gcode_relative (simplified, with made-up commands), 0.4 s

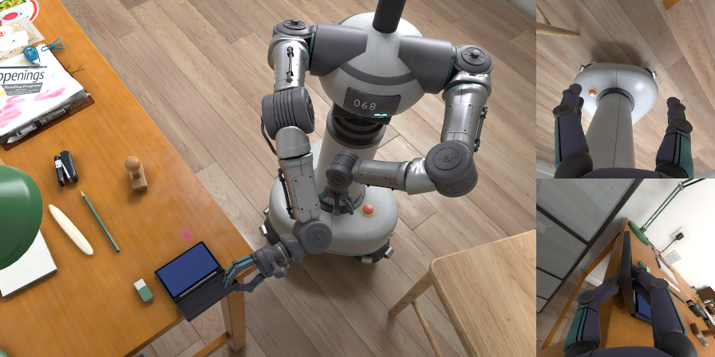R 531 -210 753, 64 -75 -17, -42 -52 74, 0, tips 0 -6 96, 8 4 97, -8 4 96. L 224 -32 543, 0 0 -100, 0 -100 0, 83, tips 0 50 96, 8 -49 97, -8 -49 97. Camera 797 -121 1577, -51 -6 -86, -18 98 3

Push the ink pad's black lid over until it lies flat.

T1 G91 G1 X-7.5 Y-8.3 Z11.1 A12.5 B-11.3 C-1.3 S0.0
T2 G91 G1 X-0.5 Y0.6 Z-0.3
